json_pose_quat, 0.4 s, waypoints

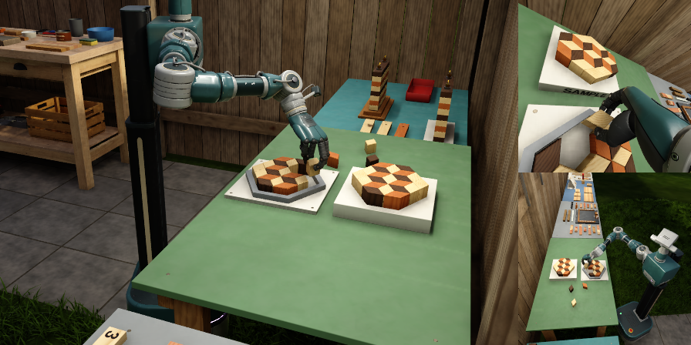R 459 -433 87, 0 0 -100, 63 -78 0, 30, tips 15 24 124, 23 69 125, 6 69 125, -10 42 56, -22 41 51. Base. Camera 298 -1746 650, 1 91 -41, 100 0 1
{"arm": {"position": [0.459, -0.433, 0.087], "rotation": [0.001, -0.943, -0.332, -0.001], "gripper": 0.030, "thumb": [0.015, 0.024, 0.124], "index": [0.023, 0.069, 0.125], "middle": [0.006, 0.069, 0.125], "ring": [-0.010, 0.042, 0.056], "little": [-0.022, 0.041, 0.051]}, "base": [0.000, 0.000, 0.000]}

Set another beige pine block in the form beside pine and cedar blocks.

{"arm": {"position": [0.455, -0.436, 0.065], "rotation": [0.008, -0.943, -0.332, -0.008], "gripper": 0.015, "thumb": [0.015, 0.035, 0.122], "index": [0.023, 0.064, 0.124], "middle": [0.006, 0.064, 0.124], "ring": [-0.010, 0.043, 0.056], "little": [-0.021, 0.041, 0.051]}}
